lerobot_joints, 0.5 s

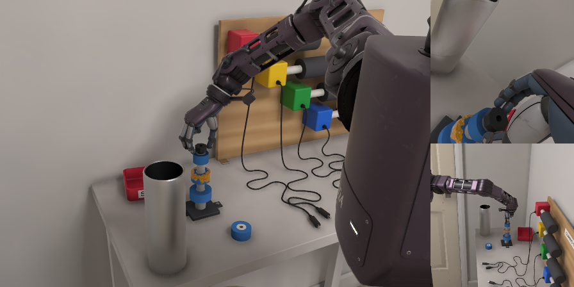R joints 34 102 -74 85 -24 38 94, 320 -522 184, 0 0 -100, 88 47 -1, 33, tips 13 17 104, 20 62 106, 5 62 105, -8 33 53, -18 33 47. Torso joints 851. Base. Camera 255 379 642, 3 -89 -45, -100 -4 2
{"j1.pos": 34.1, "j2.pos": 102.4, "j3.pos": -74.2, "j4.pos": 84.6, "j5.pos": -24.4, "j6.pos": 37.6, "j7.pos": 94.3, "grip.pos": 40, "thumb_x.pos": 12.5, "thumb_y.pos": 16.9, "thumb_z.pos": 104.3, "index_x.pos": 19.6, "index_y.pos": 61.7, "index_z.pos": 105.7, "middle_x.pos": 4.9, "middle_y.pos": 62.4, "middle_z.pos": 105.2, "ring_x.pos": -7.9, "ring_y.pos": 33.2, "ring_z.pos": 53.5, "little_x.pos": -18.0, "little_y.pos": 32.9, "little_z.pos": 47.2, "t1.pos": 851.4, "forward.pos": 0.0, "left.pos": 0.0, "turn_left.pos": 0.0}

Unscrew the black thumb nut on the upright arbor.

{"j1.pos": -2.9, "j2.pos": 115.1, "j3.pos": -55.6, "j4.pos": 108.8, "j5.pos": -8.1, "j6.pos": -13.5, "j7.pos": 133.0, "grip.pos": 40, "thumb_x.pos": 12.2, "thumb_y.pos": 16.8, "thumb_z.pos": 104.2, "index_x.pos": 19.6, "index_y.pos": 61.6, "index_z.pos": 105.7, "middle_x.pos": 4.9, "middle_y.pos": 62.3, "middle_z.pos": 105.1, "ring_x.pos": -7.9, "ring_y.pos": 34.2, "ring_z.pos": 55.4, "little_x.pos": -18.1, "little_y.pos": 32.9, "little_z.pos": 49.8, "t1.pos": 851.4, "forward.pos": 0.0, "left.pos": 0.2, "turn_left.pos": 0.0}
